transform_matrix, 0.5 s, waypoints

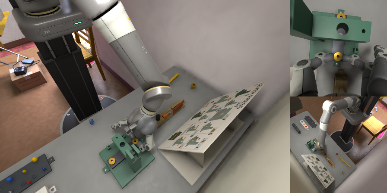R 617 52 43, 0 -37 -93, -99 -10 4, 21, tips 0 -25 158, 30 110 168, 0 19 161, -30 110 168. Camera 860 -82 667, -51 39 -76, 61 79 0
matrix: 0.107 -0.994 0.001 0.617 -0.922 -0.099 -0.374 0.052 0.372 0.039 -0.927 0.043; gripper: 0.021; thumb: 0.000 -0.025 0.158; index: 0.030 0.110 0.168; middle: 0.000 0.019 0.161; ring: -0.030 0.110 0.168

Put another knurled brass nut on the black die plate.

matrix: 0.105 -0.994 0.002 0.617 -0.918 -0.098 -0.384 0.052 0.382 0.038 -0.923 0.038; gripper: 0.006; thumb: 0.000 -0.023 0.157; middle: 0.000 0.015 0.159; ring: -0.030 0.111 0.167
